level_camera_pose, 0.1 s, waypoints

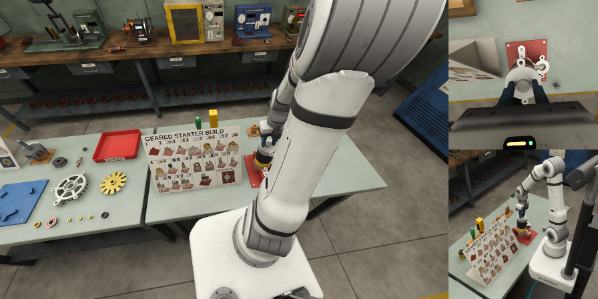R 192 558 454, 0 100 1, 99 0 15, 37. Base. Head -15 53. Camera 782, 0 80 60, 100 0 0
R548639363500600501599500515037 B500500500 E500500

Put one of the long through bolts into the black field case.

R548636363500600500599500515037
